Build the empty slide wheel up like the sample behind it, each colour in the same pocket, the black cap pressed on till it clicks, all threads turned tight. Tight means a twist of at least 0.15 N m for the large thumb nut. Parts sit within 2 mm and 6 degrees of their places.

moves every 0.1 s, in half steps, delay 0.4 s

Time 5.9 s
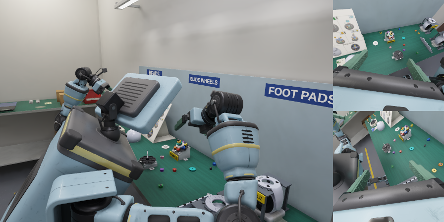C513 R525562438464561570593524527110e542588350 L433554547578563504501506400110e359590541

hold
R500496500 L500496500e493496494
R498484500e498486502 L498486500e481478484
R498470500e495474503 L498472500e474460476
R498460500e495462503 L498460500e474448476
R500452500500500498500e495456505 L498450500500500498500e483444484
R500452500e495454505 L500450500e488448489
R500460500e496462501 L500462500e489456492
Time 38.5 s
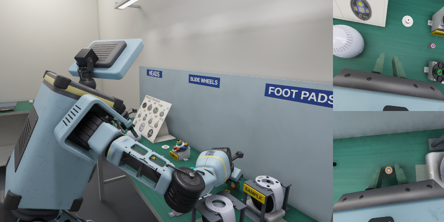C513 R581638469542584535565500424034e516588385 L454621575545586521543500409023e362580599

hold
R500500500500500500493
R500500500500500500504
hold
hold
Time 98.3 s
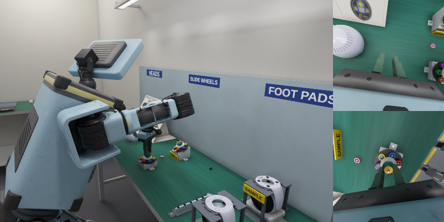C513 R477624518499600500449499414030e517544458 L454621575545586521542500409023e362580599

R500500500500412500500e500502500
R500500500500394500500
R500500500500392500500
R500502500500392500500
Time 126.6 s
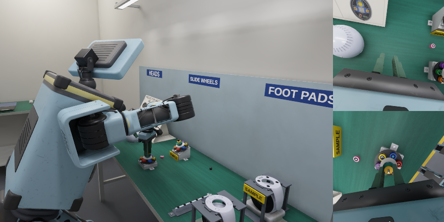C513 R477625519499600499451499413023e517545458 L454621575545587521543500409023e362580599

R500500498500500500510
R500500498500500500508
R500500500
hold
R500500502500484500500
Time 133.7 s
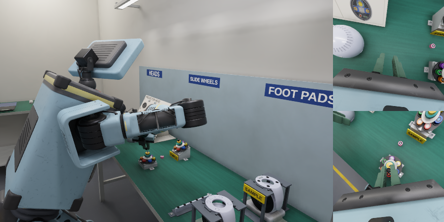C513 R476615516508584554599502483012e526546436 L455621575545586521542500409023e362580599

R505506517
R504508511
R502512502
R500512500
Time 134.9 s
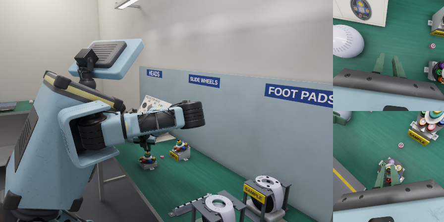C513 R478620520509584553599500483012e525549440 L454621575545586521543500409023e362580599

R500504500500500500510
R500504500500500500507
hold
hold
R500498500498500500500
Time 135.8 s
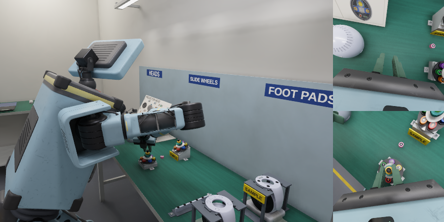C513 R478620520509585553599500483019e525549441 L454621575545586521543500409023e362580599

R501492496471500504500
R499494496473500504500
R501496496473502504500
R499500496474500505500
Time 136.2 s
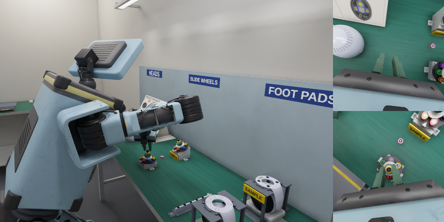C513 R478618520506593536599500483019e523542445 L454621575545586521543500409023e362580599

R498500498483500503500
Re494492509
R500500500500500500500
R500502500500500500481
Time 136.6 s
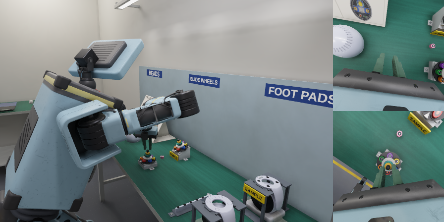C513 R477617519502599516599500483019e520540451 L454621575545586521543500409023e362580599

hold
hold
hold
hold
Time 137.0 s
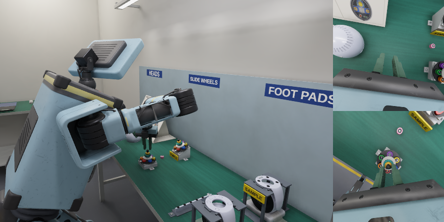C513 R477617519502599513599500483016e519539452 L454621575545586521543500409023e362580599

R500506500
R500514500
R500518500
R500522500
R502530502
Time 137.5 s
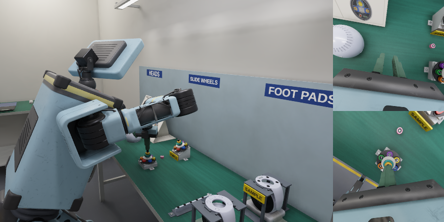C513 R477618519502599513599500483000e519539452 L454621575545586521543500409023e362580599

R502538502
R502540502
hold
hold
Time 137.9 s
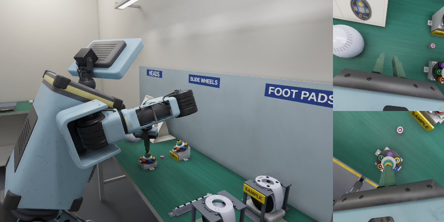C513 R477619518502599514599500483000e519540453 L454621574546586521542500409023e362579599

hold
R502518502
R502498500
R502480498502496500500
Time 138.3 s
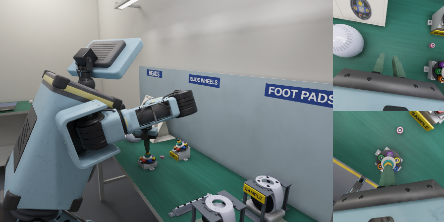C513 R477619518503599514599500483000e519540453 L454621574545586521543500409023e362580599

R504468493508492500500
R510470473513484499500
R520478455518476500540e527488418
R526488446520472500540
R524498442520470500540
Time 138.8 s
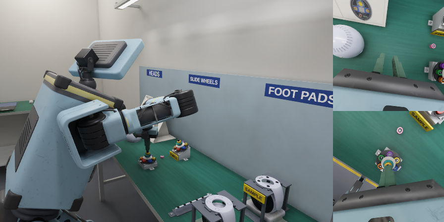C513 R478616518502599514599500485000e520539450 L455621575545586521543500409023e362580599

R521504441520470502540
R521504441522470503533
R521504441522472504500
R520502443519474506500e491522386
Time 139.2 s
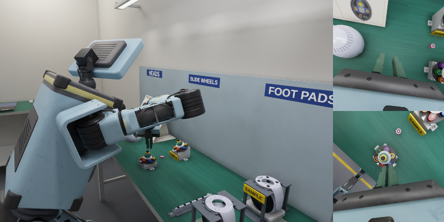C513 R482612508498596528600501503020e526539430 L455621575546586521542500409023e362579599

R516500454513478505500e489512408
R512496470510484502500
R505498485
hold
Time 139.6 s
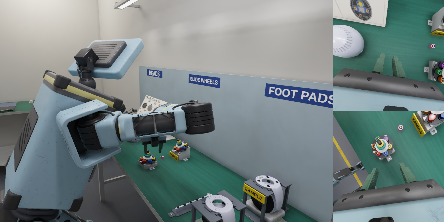C513 R486613495488590542597501525060e527545403 L454621575545586521542500409023e361579599

hold
hold
hold
hold
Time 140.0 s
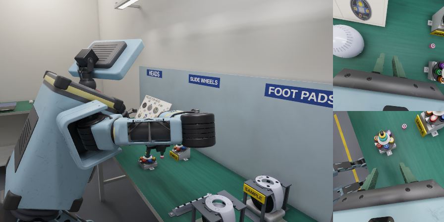C513 R488612490482587547594500535060e525546395 L454621575546586521542500409023e362580599

hold
hold
hold
hold
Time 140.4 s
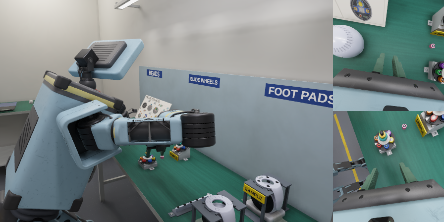C513 R488612490482587547594501534060e525546395 L454621575545586521543500409023e362580599

hold
hold
hold
hold
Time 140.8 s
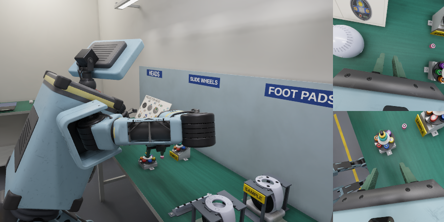C513 R488612490482587546594501534060e525546395 L454621575545586521543500409023e362580599

done
